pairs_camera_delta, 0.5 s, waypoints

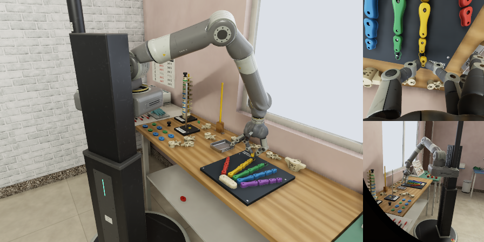R 372 157 1191, 5 88 46, -71 -30 63, 8, tips 0 -17 176, 30 114 166, 0 14 178, -30 112 167. Base. Camera 644, 0 -93 -37

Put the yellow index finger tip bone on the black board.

position x=+2 y=+6 z=-2 rotation rx=-0.5 ry=+0.8 rz=-0.1 grip=-8 thumb thumb_x=+0 thumb_y=+3 thumb_z=-1 index index_x=+0 index_y=+0 index_z=+0 middle middle_x=+0 middle_y=-6 middle_z=-2 ring ring_x=+0 ring_y=+6 ring_z=-5 | base forward=+0 left=+0 turn_left=+0.0
